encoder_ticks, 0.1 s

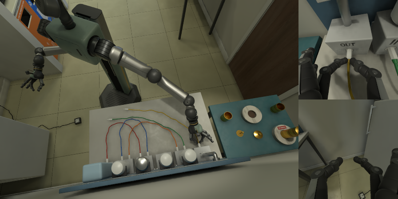R joints -24 5 46 135 -69 -15 129, 435 -320 123, 88 32 -35, 34 -94 -1, 26, tips 0 -23 145, 23 102 129, 0 21 147, -23 103 129. L joints -19 58 62 38 -43 -13 109, 265 987 47, 52 56 -65, 55 -80 -25, 3, tips 0 13 144, 23 -87 140, 0 -8 145, -23 -87 140. Torso joints 752. Base. Camera 517 785 1138, -34 -21 -92, -43 90 -5
1773,2105,2574,3588,1263,1881,3514,26,0,-23,145,23,102,129,0,21,147,-23,103,129,1829,2710,2748,2484,1564,1895,3283,3,0,13,144,23,-87,140,0,-8,145,-23,-87,140,752,0,0,2048

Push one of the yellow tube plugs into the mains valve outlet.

1773,2105,2573,3589,1263,1879,3515,27,0,-22,145,23,102,129,0,21,147,-23,103,129,1815,2697,2764,2508,1563,1897,3284,0,0,7,143,23,-93,137,0,0,143,-23,-93,137,752,1,1,2046
